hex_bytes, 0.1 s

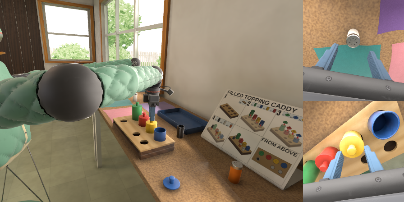R 16 323 806, 0 100 0, 13 0 -99, 45. L -131 326 1481, 0 100 0, 13 0 -99, 65. Base. Camera 1235, 1 29 96, 100 -5 0

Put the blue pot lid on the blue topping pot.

80E89E7C07F98018019627FC7FB80180080080069D800800800
